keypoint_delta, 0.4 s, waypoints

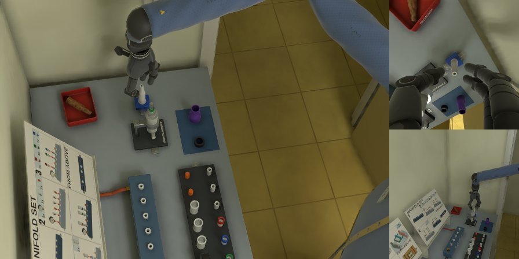R -86 1645 1073, 0 100 0, 49 0 87, 42, tips 0 -33 177, 15 32 178, -15 32 178. Base. Camera 2558, 5 87 49, 100 -5 0

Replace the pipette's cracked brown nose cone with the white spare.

R500510500502500504497500496t500501500i500498500m500499500 B500500500
